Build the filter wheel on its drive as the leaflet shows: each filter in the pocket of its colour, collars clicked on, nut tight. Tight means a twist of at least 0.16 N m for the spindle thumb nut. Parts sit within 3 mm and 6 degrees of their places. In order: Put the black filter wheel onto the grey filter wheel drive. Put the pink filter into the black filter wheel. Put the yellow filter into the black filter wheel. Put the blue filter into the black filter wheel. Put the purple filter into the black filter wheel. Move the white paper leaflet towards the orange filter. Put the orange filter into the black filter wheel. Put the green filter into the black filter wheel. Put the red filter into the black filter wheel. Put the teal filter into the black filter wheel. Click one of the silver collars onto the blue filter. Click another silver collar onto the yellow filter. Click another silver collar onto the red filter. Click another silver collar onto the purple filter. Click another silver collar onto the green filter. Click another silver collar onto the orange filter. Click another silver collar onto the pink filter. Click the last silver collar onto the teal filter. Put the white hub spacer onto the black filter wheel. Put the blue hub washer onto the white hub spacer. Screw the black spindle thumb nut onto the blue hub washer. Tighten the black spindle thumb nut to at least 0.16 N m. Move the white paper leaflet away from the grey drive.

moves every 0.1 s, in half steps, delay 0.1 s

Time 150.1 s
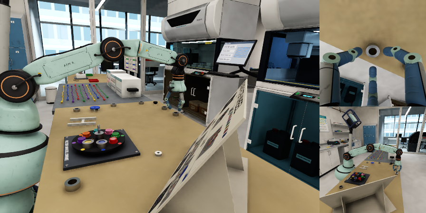C516 R526573497500600500457500590049t500467647i528516647m472516646e447499463

R498528499
R500514500
hold
hold
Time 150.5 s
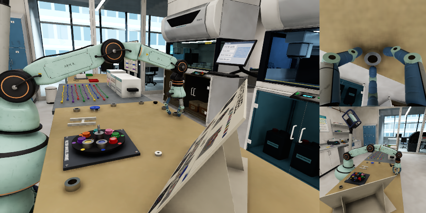C516 R526579497500600500457500590049t500467647i528516647m472516646e447501463

Rt500506500i495498500m503498500
hold
Rt500506500i496498500m504498500
Rt500506500i496497500m504498500
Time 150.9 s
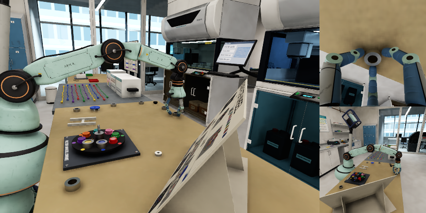C516 R526579497500600500457500590041t500473647i525515647m475515646e447501463

Rt500505500i496497500m503498500
Rt500506500i496497500m503498500
Rt500501500i499500500m503498501
Rt500506498i492496497m506496498
Rt500518491i478487487m521488488
